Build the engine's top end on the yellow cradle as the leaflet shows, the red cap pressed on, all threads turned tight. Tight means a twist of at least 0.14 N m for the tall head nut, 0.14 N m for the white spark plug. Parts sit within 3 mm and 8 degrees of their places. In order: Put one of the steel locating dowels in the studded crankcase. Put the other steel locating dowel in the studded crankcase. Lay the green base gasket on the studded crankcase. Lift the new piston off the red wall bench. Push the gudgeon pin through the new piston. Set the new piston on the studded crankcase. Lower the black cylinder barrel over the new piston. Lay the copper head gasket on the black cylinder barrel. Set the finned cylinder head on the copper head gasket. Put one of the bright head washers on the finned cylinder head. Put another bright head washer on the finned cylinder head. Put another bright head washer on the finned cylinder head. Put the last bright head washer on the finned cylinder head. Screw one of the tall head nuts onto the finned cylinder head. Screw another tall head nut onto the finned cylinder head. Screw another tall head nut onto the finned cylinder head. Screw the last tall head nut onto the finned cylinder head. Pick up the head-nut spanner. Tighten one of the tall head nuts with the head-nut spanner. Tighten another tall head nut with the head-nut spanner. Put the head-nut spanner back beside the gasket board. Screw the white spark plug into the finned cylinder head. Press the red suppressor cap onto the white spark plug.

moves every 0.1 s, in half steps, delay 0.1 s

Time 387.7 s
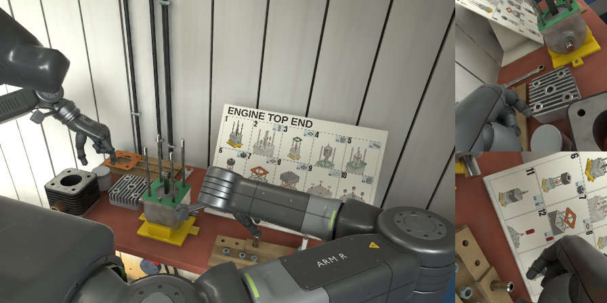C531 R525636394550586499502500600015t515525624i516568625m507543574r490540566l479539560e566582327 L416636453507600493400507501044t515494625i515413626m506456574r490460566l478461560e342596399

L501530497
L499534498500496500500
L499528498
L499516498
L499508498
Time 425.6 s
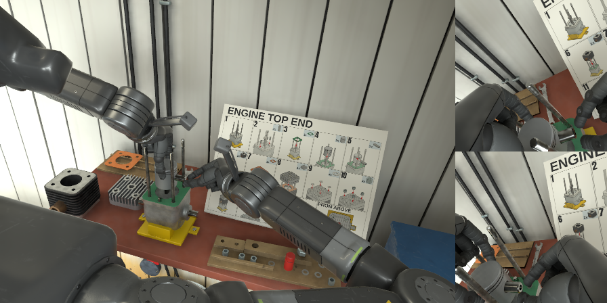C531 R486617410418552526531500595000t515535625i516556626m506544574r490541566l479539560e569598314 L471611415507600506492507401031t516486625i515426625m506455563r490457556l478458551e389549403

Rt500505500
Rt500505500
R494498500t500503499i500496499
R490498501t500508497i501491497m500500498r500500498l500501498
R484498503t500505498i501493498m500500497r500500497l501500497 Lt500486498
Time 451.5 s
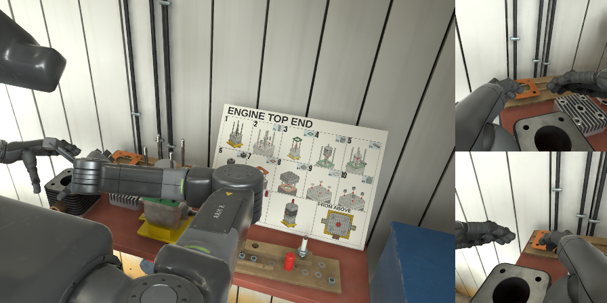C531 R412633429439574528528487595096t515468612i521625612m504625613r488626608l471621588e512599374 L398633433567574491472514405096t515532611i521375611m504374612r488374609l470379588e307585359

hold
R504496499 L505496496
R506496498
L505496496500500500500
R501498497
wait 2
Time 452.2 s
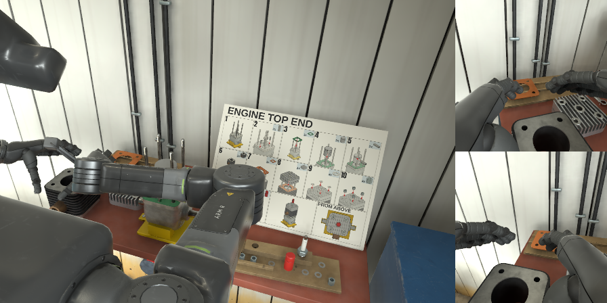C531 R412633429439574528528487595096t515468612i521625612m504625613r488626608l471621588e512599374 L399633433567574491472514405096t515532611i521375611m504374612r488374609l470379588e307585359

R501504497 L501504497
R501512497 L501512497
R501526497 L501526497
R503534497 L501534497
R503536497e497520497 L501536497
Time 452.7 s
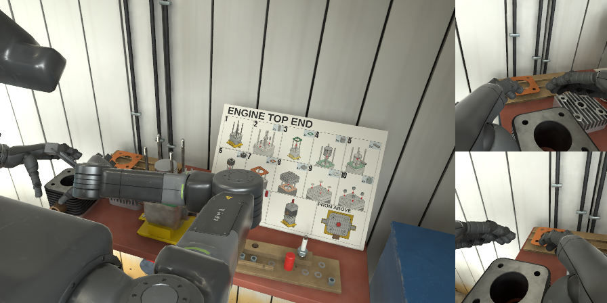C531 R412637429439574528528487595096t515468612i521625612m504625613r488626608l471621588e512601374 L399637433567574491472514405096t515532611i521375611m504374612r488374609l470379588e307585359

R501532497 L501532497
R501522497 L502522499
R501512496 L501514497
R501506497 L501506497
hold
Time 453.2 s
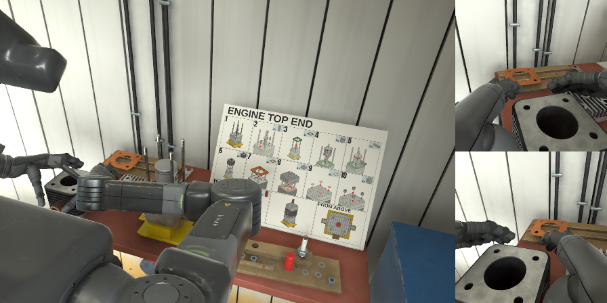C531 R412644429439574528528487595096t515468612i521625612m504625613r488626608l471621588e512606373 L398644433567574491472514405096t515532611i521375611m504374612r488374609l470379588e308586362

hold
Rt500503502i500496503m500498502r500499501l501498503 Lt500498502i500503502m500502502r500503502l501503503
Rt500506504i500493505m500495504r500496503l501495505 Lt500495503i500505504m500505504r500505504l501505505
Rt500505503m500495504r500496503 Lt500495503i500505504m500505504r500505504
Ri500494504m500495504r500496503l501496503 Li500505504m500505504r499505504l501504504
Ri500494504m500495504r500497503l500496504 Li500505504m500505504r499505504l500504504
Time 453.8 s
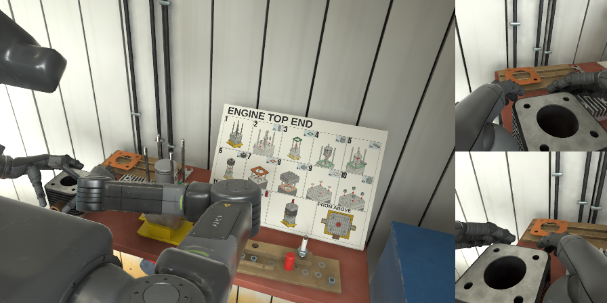C531 R412644429439574528528487595096t515473615i521619616m504621616r488622611l471617592e512606373 L398644433567574491472514405096t515528614i521379615m504378616r488378612l471383592e308586362

Rt500501501i500495504m500495504r500497503l500496503 Lt500499501i500505504m500505504r500505504l500504504
Rt500502501i500494503m500494503r499496503l500496503 Lt500498501i500506504m500506503r500505504l500505504
Rt500504502i500493504m500494503r499495503l500495503 Lt500497502i500508504m500506503r500506504l500505504
Rt500505502i500497501m500494503r500495503l500494505 Lt500496502i500508504m500506503r500507504l500504503
Rt500505503i500499500m500495503r500496503l500494505 Lt500495503i500504503m500504503r500507503l500504503
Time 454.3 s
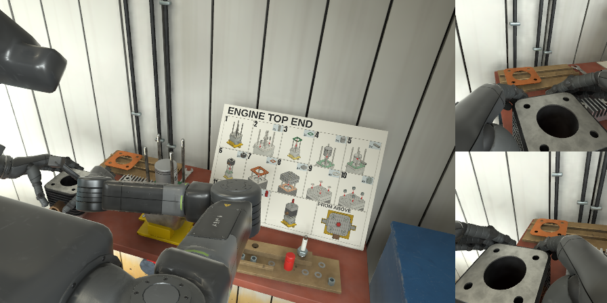C531 R412644429439574529528486595096t515477617i521612621m504612622r487616616l472609598e512605373 L398644433567574491472514405096t515523617i521389621m504388622r487387619l472390599e308586362

Rm500495502r500496503l500495504 Lt500495503i500501500m500504503r500507502l500507504
Rt500503502m500495501r500496503l500495503 Lt500496502m500505502r500506501
Rt500498499m500495501r500495503 Lt500499500i500501500m500506501
Rr500494502 Li500501500m500505501r500506500l500499500
Rm500494501r500494501 Lm500506500
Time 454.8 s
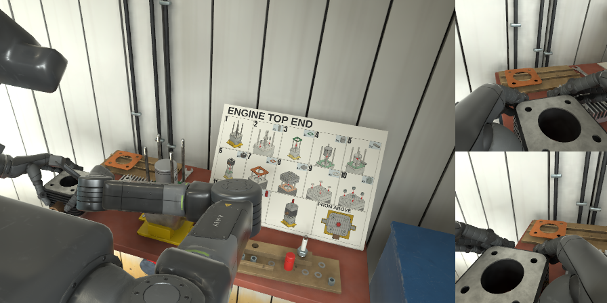C531 R413644429439574529528486595096t515480619i521611622m504605625r487610620l472602603e512605373 L398643433567574492472514405096t515519619i521389622m504395625r488396621l472398603e308586362

Rm500495500r500495501 Lm500505500r500505500l501500500
Rm500496500r500494500 Lt501500500m500505500r500506500l501502501
Rm500496500r500494500 L504500494498500501500m500505500r500506500
R499500496m500495500r500495500l500504498 Lm500505500r500506500
Rr500494500 Lt500499500m500505500r500506500
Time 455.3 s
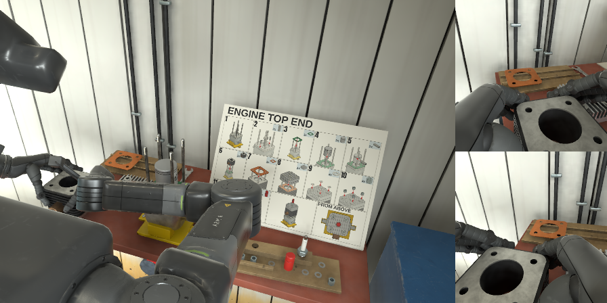C531 R413644429439574529528486595096t515477617i521609623m504597626r488599621l472602604e512606373 L398643433567573492473514405096t515521618i521390623m504404625r488406621l472398604e308586362

Rm500495500r500494500 Lm500505500r500506500
Rm500495500r500495500 Lm500505500r500506500
Rm500495500r500494500 Lt501486505i500511504m500503500r500494500l500504502
Rt500515505i500490504m500497500r500501500l500499501 Lt501469507i500520506m500508500l500506503
R499500498500500500500t501532507i500480505m500493499 Lt501453506i499527506m500513499
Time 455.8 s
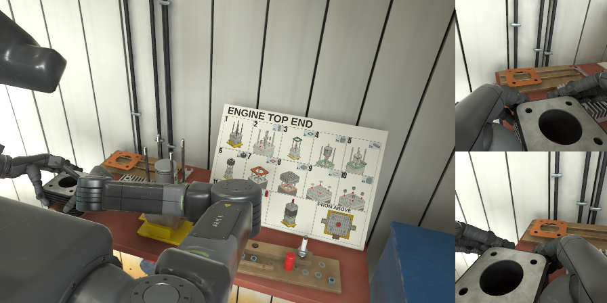C531 R413644429439574529528486595096t515477617i521609623m504592625r488592621l472605602e512606373 L398643433567573492473514405096t515520618i521392623m504407625r488412621l472399604e308586362

Rt501548506i500472506m500487499l500497502 Li499526505m500514499r500498500
Rm500485498 Lt501457503
Rt500542503l500498501 Li500526505m500516498
Rm500482498l500498501 Li500527505
hold
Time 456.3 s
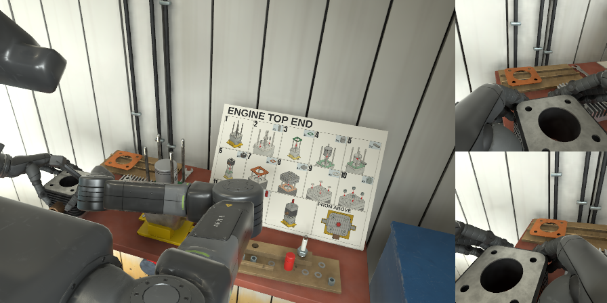C531 R413644428438574528527487595096t515485621i521609623m504595625r488594621l472602604e512605372 L398643433567574490472513405096t514514621i520393624m504404625r488405621l472404607e308586362

Rt501539502l500502499 Lt501462502i500529506m501520499
hold
hold
R492496496t501538502i500469507m500479498l501498501 L506496494
R492490496 L506492494t502464502i501531507m500522498
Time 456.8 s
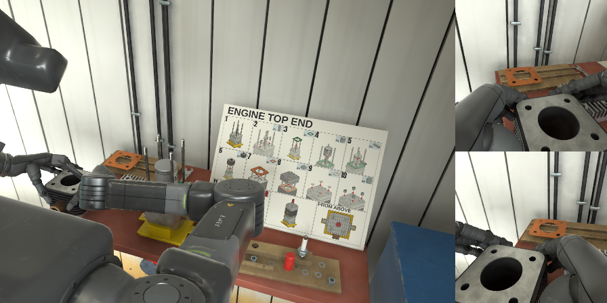C531 R414644429438574527527488595096t514486622i521610622m505597626r488594621l472603603e513605372 L398643433567574490472512405096t514512622i520390622m504402626r488405621l472404607e308586362

R492482494 L506482494
R492470494t503537502i500469506 L506472494
R492456496e491474510 L506456494
R494448496e493466509 L507448495
R495454498 L509456495t506466502i500532507
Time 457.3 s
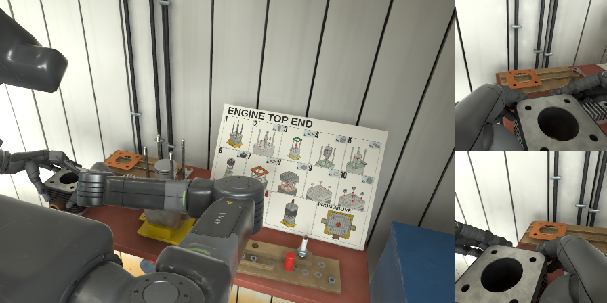C531 R413639429438574528528487595096t511486622i520611622m504597626r488594621l472601604e513602373 L398639433567573491472513405096t511512622i520390622m503401626r488405621l472404607e307585359

R495468498t506536503i500467507m500479498 L509468497
R495478498 L508480497
Rt507535503i500466507 Lt507466502i500533507
R493486498
L507488495t508467502
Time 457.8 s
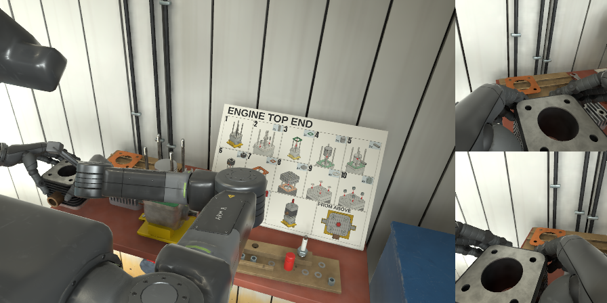C531 R413635429439574528528487595096t511486622i519611622m504597626r488594621l472601604e513600373 L398635433567573490472513405096t511512622i519390622m503401626r488405621l472404607e307585359

R495486498 L507486495
R499478496t508534503i501465507m500479498 L513480494
R504466494 L519468493
R514446493 L528448490
R526426489500500500500e522452501 L538428487500498500500t509468502i501534507
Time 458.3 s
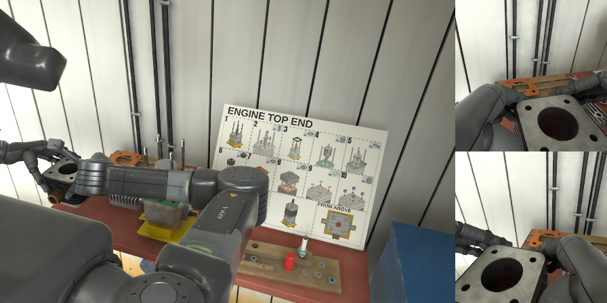C531 R415633428439574528528487595096t512486622i519610622m504597626r488594621l472601604e514599373 L399632433567573490472513405096t511512622i519390622m503401626r488405621l472404607e307585359

R535408486e531436498 L549410483
R542398486500500500500e538432493 L555398481498498501500
R543392485500498500500t508533503i501464507m500479498e538432487 L557392482
R543390485e536432483 L559392481
R547390484500500500500e537434479 L561392481500498500500t508469502i500535506m500524498e522468545
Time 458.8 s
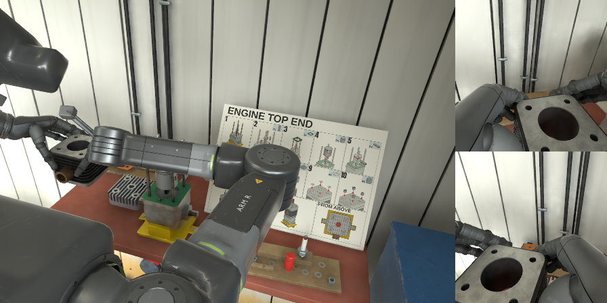C531 R426611425438574526526488596096t513486622i519610622m503596626r488594621l472601604e525586371 L410611430567573490473511404096t512512622i520390622m503401626r488405621l472404607e308583362

R548396481e536438475 L563398480
R554396483500500500500 L567396481
R558398484 L572400481
R562408483 L576408480
R566416481i501463507m500479498 L582416480
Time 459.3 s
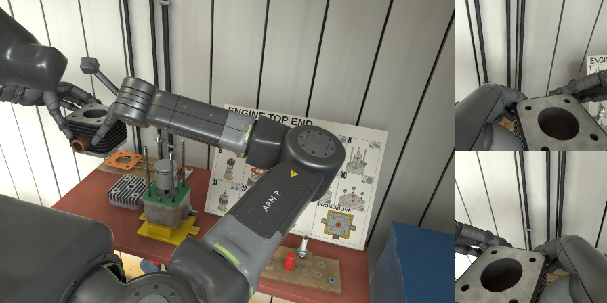C531 R441588422438574525526489596096t513486622i519610622m503596626r488594621l472601604e538572362 L426588426567573489473511404096t513512622i519393623m503401626r488405621l472404607e315574374

R573430479e549472451 L589430475
R579446477e550478444 L595446473
R586462474 L600462471
R592472472 L608472469
R593486470t507533503i501462506 L610486468e596450551
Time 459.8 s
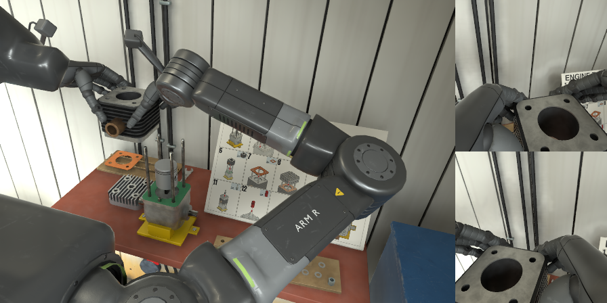C531 R466577417438574525526489596096t512486622i519610622m503596626r488594621l472601604e555569344 L450576421567573489473511404096t513512622i519393623m503401626r488405621l472404607e334561391

R588490472 L602490471t507469502i501533506e590452541
R554496479 L569496478e567472528
R518500490 L533500486i501535506m500524498
R492498496
L500492494500498500500
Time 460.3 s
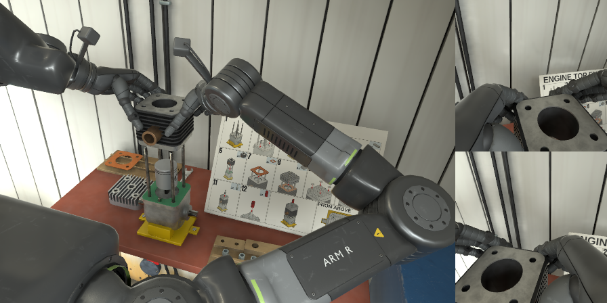C531 R480578413437574525526489596096t512486622i519610622m503596626r488594621l472601604e563573333 L465578417567573489473511404096t512512622i519391623m503401626r488405621l472404607e346556397

hold
hold
R492494494i501460506 L506494494
R492500494 L506500494
R490504495 L504506492502498499500
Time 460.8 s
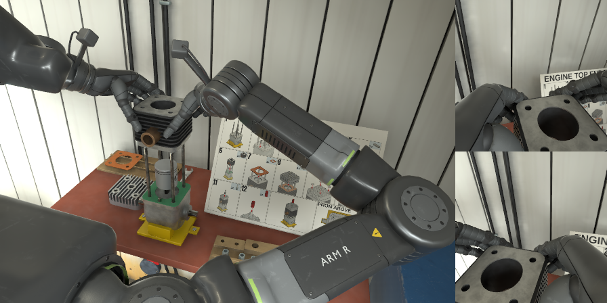C531 R480580413437574525526490596096t512486622i519610622m503596626r488594621l472601604e563574332 L464579417567573489473511404096t512512622i519391623m502401626r488405621l472404607e346557397

R490504495 L504506494
R490504497 L504504494t506468502i501537506m501523499
R490504497 L504504494
hold
L506490494
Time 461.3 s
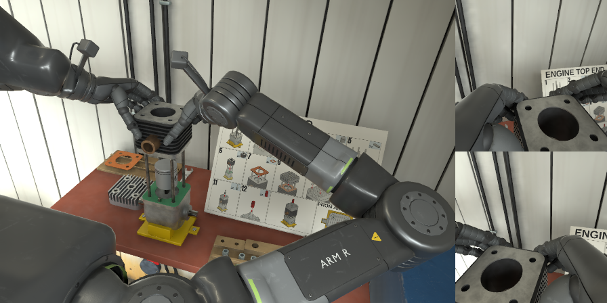C531 R480583413438574525526489596096t512486622i519610622m503596626r488594621l472601604e564576332 L464583417567573490473511404096t512512622i519392623m503401626r488405621l472404607e346558398

hold
R490486495
R490488495
R490496497 L506496494
R492506496 L506506494
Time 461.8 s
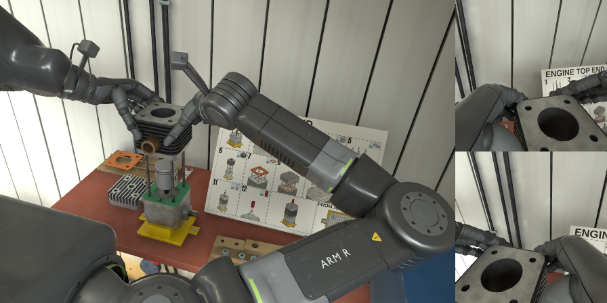C531 R480584413438574525526489596096t512486622i519610622m503596626r488594621l472601604e564576332 L464583417567573490474511404096t511512622i519392623m503401626r488405621l472404607e346559398

R490520497 L506520494
R490530497 L504530494
R490534497t507534502m499480498e502510499 L504534494
R492530496 L506532494
R492520494 L506520494e506506506
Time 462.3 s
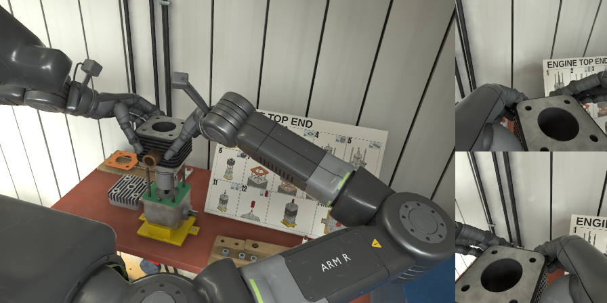C531 R480594413438574525526489596096t512486622i519610622m502596626r488594621l472601604e565580330 L464593417567573490474511404096t511512622i519392623m503401626r488405621l472404607e346564399

R490512495 L506512492e506500504
R490506497 L506506494
R490502497 L506504494
R490498497
Lt508467502m500523498
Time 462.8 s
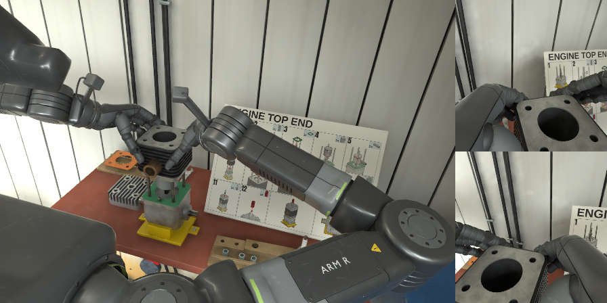C531 R479598413438574525526489596096t512486622i519610622m502596626r488594621l472601604e565582330 L464598417567573490474511404096t511512622i519392623m503401626r488405621l472404607e346566400

L506488494
hold
R490488497
R490494497 L506494494
R490504497 L506504494
R490518497 L506518494
R490528497 L506528494
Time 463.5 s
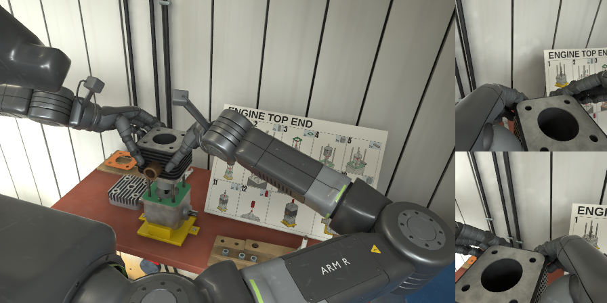C531 R480600413438574525526489596096t511486622i519610622m502596626r488594621l472601604e565583330 L464599417567573490474511404096t511512622i519392623m502401626r488405621l472404607e346567400

R490532497 L504532494
R490532497 L504532494
R490526497 L506528494e513512508
R490522497 L506522494
R492514496 L506512494
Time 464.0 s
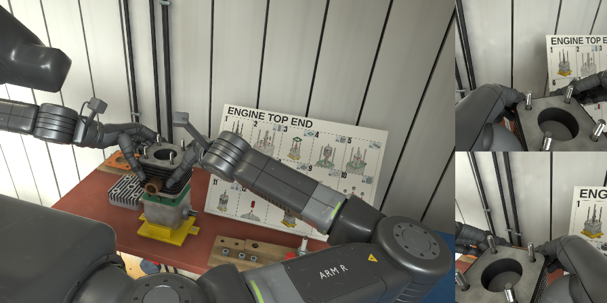C531 R480610413438574525526490596096t511487622i519610622m502596626r488594621l472601604e565589329 L464610417567573490474511404096t511512622i519392623m502401626r488405621l472404607e346573401

R490508497 L506508494
R490504497 L504504494
R490502497 L504502494
L506496494
R485502499502500499500t503548501i501472502m503483498r500495500 L510504492t503455500i501527502m503520497r500506500l500504502
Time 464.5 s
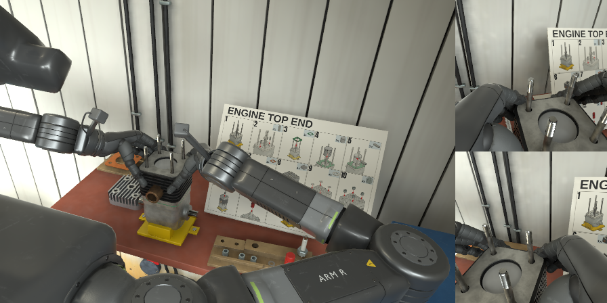C531 R480614413438574526527489596091t513489623i519601625m501591626r487595621l472601604e565591328 L463614417568573490474512404091t513509623i519399625m501406626r487404621l472404607e346576402

Rt505550501i503473500m504482497r501488501l501501499 Lt504451501i502530500m504522496r501510500l500508503
Rt506548501i502477498 Li500529500
R463514496t514537499i502479497m502486498r501491500l500502499 Lt505452501
Rt517538484i502461491m502468496r501491500l500503498
R461502490t518530484i502461490m502468496r500487500 L514516491
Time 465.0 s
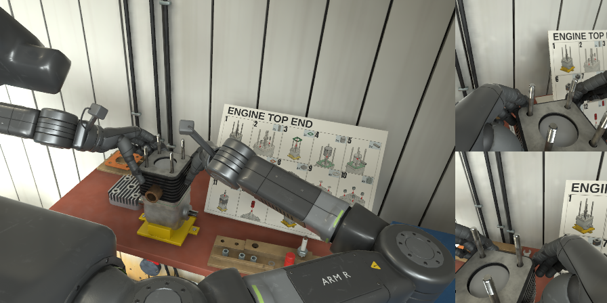C531 R484614414441576527529489595032t500534624i519584626m502577623r487585622l472604603e566590328 L463612418567574492474513404090t509509623i522402626m501407625r487413621l472412609e346574401

R458498489i501463490m502470495r500483500l501498501 L512512492
R450498484t508506496i500467490m502478494r500481500l500496502 L512510492
R450494486t504499503i499465490m502488497r500482500l500497502 L514508493
R451490487i499463489m501494500r500485500l500497502 L514506493
Rt502500502i502464489m501495500r500489500l501497501 L514506493497504499500
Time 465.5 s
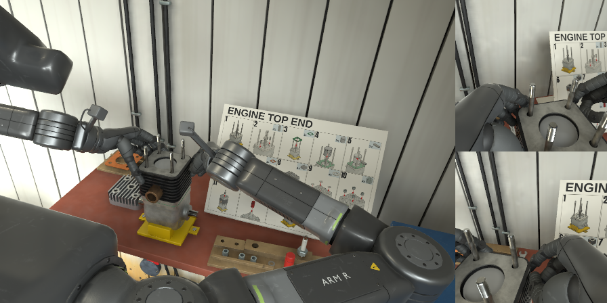C531 R485614415441575530533488594000t516559610i518576626m504545619r487562622l471597606e566591327 L463612418567574493475513404089t508510623i522404626m501407625r487414621l472412610e345575401

R490500501500498500500t501504498i503473491l501498501 L494498500500500500500 B500500500
R494498506500500500500t502508496i501479493l501497501 B500500500
R491496505t503511494l501497501
Rt505512493i500487495m500502502l501498501
Rt505513492i500494498l501494502 L510500492i499524500m502518498
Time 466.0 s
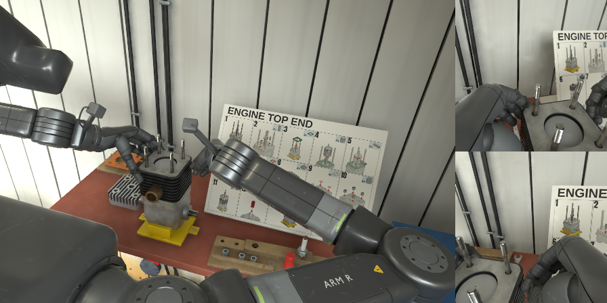C531 R488612416443575533536487592000t514555615i520540617m505537617r487551622l472592608e566590326 L460612419566574493476512404082t508507624i521406626m502413625r487414621l472412610e344574400

Rt505511494l500495501 Lt510453499i500524498m502515498r500503500l500503500
R503498497500500500500t503500501i501501501m499503501l500498501 L504500494500500500500t515466498i501520498r500505500l500505500 B500500500
Rt500489509i502505504m499504502l500501500 Lt515472489i502534493m500517499r500508500l500508499
Rt498481512i502507504m499505503l501500500 Lt511474483i502537491m501528497r500512500l500511499
Rt498479511i501510504m500505503l502500500 Lt506483488m501525497r500515500l500514500
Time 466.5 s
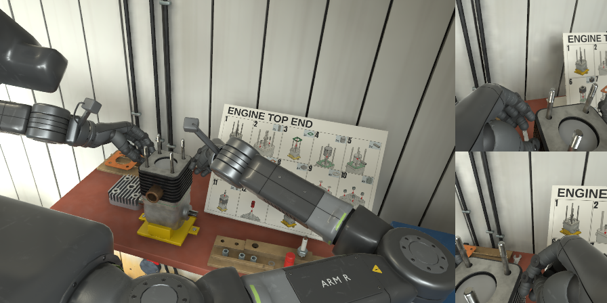C531 R488612415443576532535487593000t515560614i522541618m504544621r487552622l470589609e567590324 L457610422566575496480513403002t514451619i519431624m504438623r487421621l472420609e342573399

Rt498478509i501511504m500505503l502501499 Lt503494495i501521493m501517496r500517500l500516500
Ri501507503 Lt503497499i499516495m501509498r500517500l500517500
Rt499490503l501501500 Lt503500502m501505500r500516500l500516500
Rt502512494i500496499m501497498 Lt499526513i501484508m499492506r500501500l500504500
Rt505529484i499488495m501492496l501502499 Lt499521512i501487508r500502500l501502500
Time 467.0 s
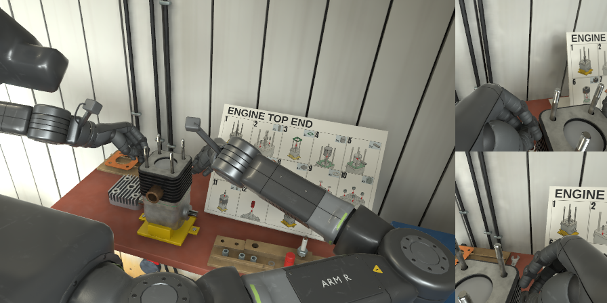C531 R489612416443575533536487592000t513536625i523551622m504550624r487551622l471588610e567590324 L457612423565575496480512403000t515442613i521456618m505459620r487446622l472444610e342574399

Rt506535479i498483492m501490495l501499500 Lt499516509i502489507m498490505r500503500l501502500
R503498497500500500500t504522486i496488495l501498501 L506500500500500500500t500505503i501500502
Rt501505497i499494497m501496498l501497501 Lt500498500i501502501
Rt501496504i502495497l502497501 Li500505500
Rt502495505i503497497r501498499l502499500 Lt501497499i500501499m501501500
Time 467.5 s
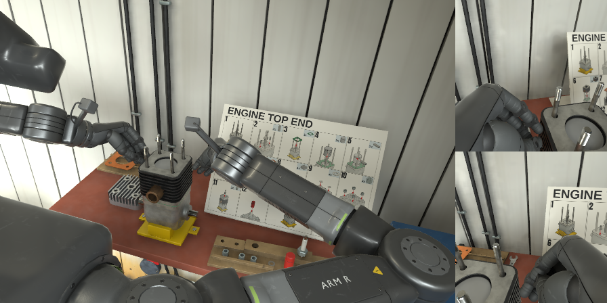C531 R490612416444576533537487592000t512568607i520537616m504541619r487552622l470587610e567590324 L456611422565575495480512403000t514459624i522446626m503449625r487448622l473447609e341574399

Rt502498503m500500501 Lt501497499i500501499
Rt502500502i503500499m499500501 Lt501497499m501502499
Rt501495505i503506502m499502502l503500500 Lt503482493i498509496m501506497
Rt500489510i505509504m498504503l502500500 Lt505469484i498517492m501510495
Rt499482512i506512505m498506503 Lt506465477i498521489m501511494
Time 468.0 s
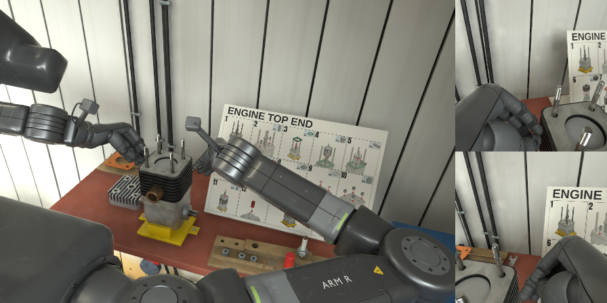C531 R490612416444576533537487592000t512565612i519537614m504543620r487552622l470587610e567590324 L456612422565575495479511403000t514451621i521448625m504452624r487449622l473447609e341574399

Rt498488508i505506503m498504502 Lt505479486i500515493m500506497
R503496497t501508495i501497499m499499499 L499496496t504493494i502507497m500501499
R509494495t501509494i501495498m499499499 L489492500t502510506i503495503m499495502
R520488491t500504496i500496497m499501500r500502500 L474486505t501515509i503492504m499493503r500498500l499498500
R533480486t497482506i503510502m497513503r500509501 L457478511t498530514i504480506m497481506r500486502l498489502
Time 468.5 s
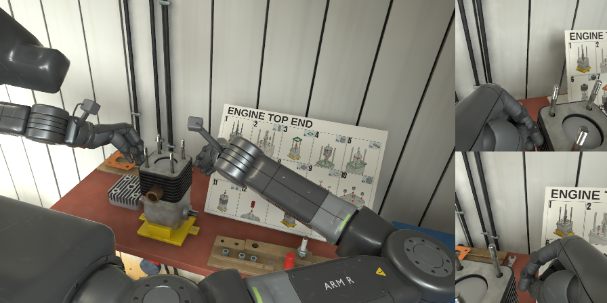C531 R491612416444576533537487592000t514559617i524544618m503547622r488551622l472587610e567590324 L456611422565575494479511403000t515433610i521460620m504459620r487449622l473447609e340574398

R543466485t497463511i503531505m498531505r499527501 L444466515t495549514i505466505m496468506r499475501l499476501
R549450483t496455510i503537504m497536503r499527501l500502499 L434450519t494555513i505464503m497461504r500474500l500472500
R545446484t499463504i500529502m500526501 L438448517t498542507i502472500m500477500r500483499l501481499
R534458488t501481499i499514501m500513499r501506499l501500500 L455460511t501519500i499486499m500487499r501493499l501489498e467484467
R519476493t502492499i498505502m501505500r501506499 L475476507t503507500i498493500m502494500r501494499
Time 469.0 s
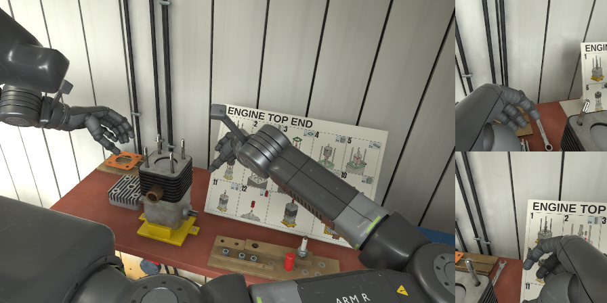C531 R503601412444576533537486592054t511513627i527581622m500583626r487579623l472588609e570585312 L441601426566575494479511403052t510487625i526420624m501420625r487420623l472417610e326571387

R508488497t502498499i497502502m502502500 L489488504i497497501m502496500r501496499l501497499
Ri496500501m502500500l500499500 Lt502501500
Rt502500499m502499500 L499498498
Li499501500
Rt501500499 Lt501500500
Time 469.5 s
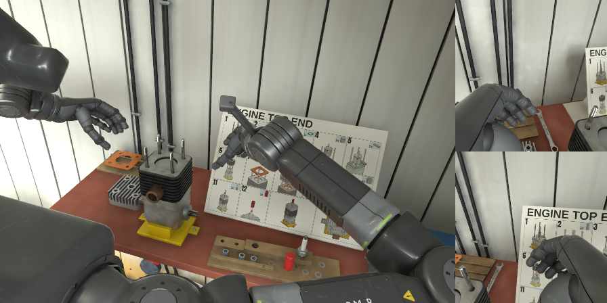C531 R505599412444576533537487592061t513509626i523584624m503586626r487584622l473587609e570584312 L439599427565575494479511403061t513491625i523415625m503415625r488415622l473413609e325570386

Ri499500500 Li499501500
R497498499i499500501m501499500 L497500499t501500499i499500500m501500500
Rt501500499i499500501 L496500499t501500499i499500500
hold
Lt501500500
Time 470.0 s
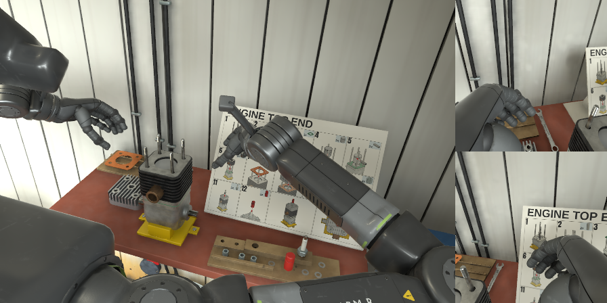C531 R504599412444576533537487592060t514510625i521585625m504585626r487584622l472587609e570584312 L438599427565575494479511403061t514491624i521416625m504415625r488415621l473413609e325571386

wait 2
Lt500502500i500497500r500501500
Lt500508501i501491501m500495501r500514496l501506501
Lt500515500i501487501m501487501r501535481l503526496
Lt500518499i502483499m502482500r502542457l507547476
Lt500513498m502484499r502527453l505540456
Li501493498r501509466l503519460
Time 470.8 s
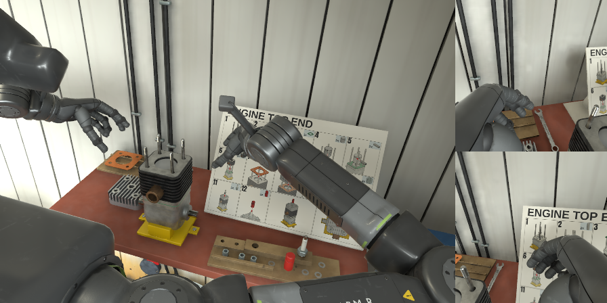C531 R504599412444576533537487592060t515509624i521584625m504585626r487584622l472587609e570584312 L438599427565575494479511403094t515508624i523398625m505400626r489457590l478453596e325571386

Ll500501475
Ll500499493
Lt500498500i500501500m500502500l500499495
L498502505501500504500t500495502i500503501m500503501r500500499
L496508514502500506500t500499501i500499500m500502500l501500498
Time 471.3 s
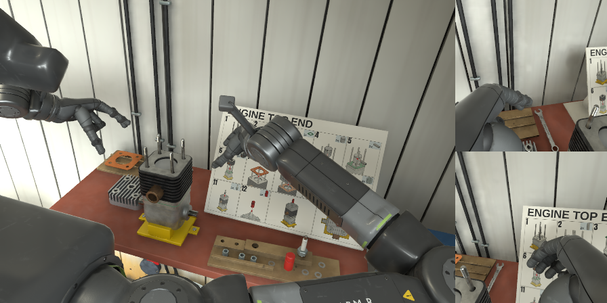C531 R504599412444576533537487592060t515509624i521584625m504585626r487584622l472587609e570584312 L438599427565575494479511403096t515511623i523397625m506394625r490460567l478461562e325571386

L493520528501500510500
L489532542501500516500
L484544558503500522500
L482550570503500527500
L482554576504500528500
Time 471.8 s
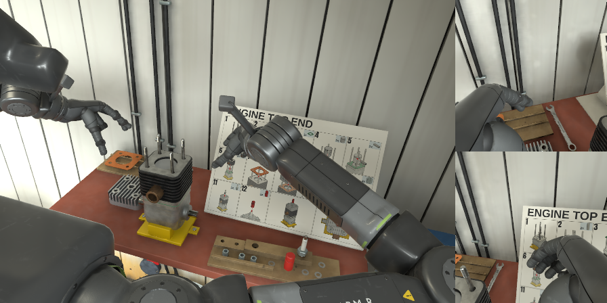C531 R504599412444576533537487592060t515509624i521584625m504585626r487584622l472587609e570584312 L435608438554584496477510403096t515510623i523397625m506396625r490460566l479461560e330571390

L482556576504500530500e541496532
R499498498e501500497 L482556576506502530500e542494534
Re499496498 L482554576505502528500e543496534
L482554576505500528500
L481558574504500530500
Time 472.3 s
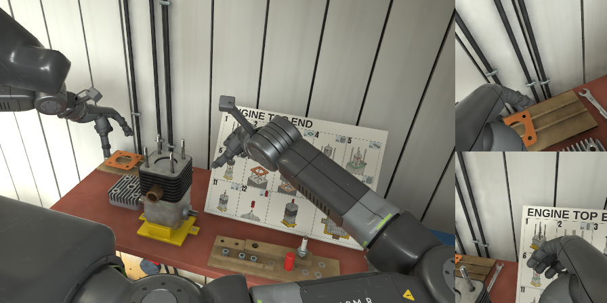C531 R504599412444576533537486592060t515509624i521584625m504585626r487584622l472587609e570584312 L430624459530595498473506404096t515510623i523397625m506396625r490460566l479461560e341570398

L481556574504500528500
L483556574505500528500
L485550567505500526500
L487542555505500521500e555510523
L490528537503500514500
